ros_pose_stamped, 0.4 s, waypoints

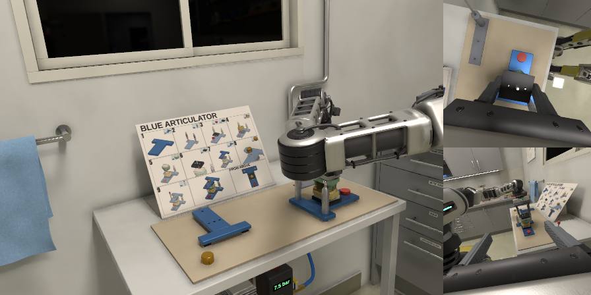R 342 -116 270, 0 99 -15, 100 1 6, 110. L 381 256 128, 10 -30 -95, -99 -11 -7, 62. Base. Camera -372 860 474, 90 -34 -28, -38 -92 -8
right_pose: {position: {x: 0.3416, y: -0.1161, z: 0.2696}, orientation: {x: -0.518, y: -0.552, z: -0.475, w: 0.449}}
right_gripper: {position: 0.1100}
left_pose: {position: {x: 0.3815, y: 0.2559, z: 0.1285}, orientation: {x: 0.731, y: -0.663, z: 0.140, w: 0.081}}
left_gripper: {position: 0.0623}
base: {forward: 0.0000, left: 0.0000, turn_left: 0.000}

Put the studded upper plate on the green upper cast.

right_pose: {position: {x: 0.3417, y: -0.1160, z: 0.2696}, orientation: {x: -0.518, y: -0.552, z: -0.475, w: 0.449}}
left_pose: {position: {x: 0.3826, y: 0.2575, z: 0.1244}, orientation: {x: 0.732, y: -0.655, z: 0.141, w: 0.122}}
left_gripper: {position: 0.0523}
base: {forward: -0.0002, left: 0.0000, turn_left: 0.000}
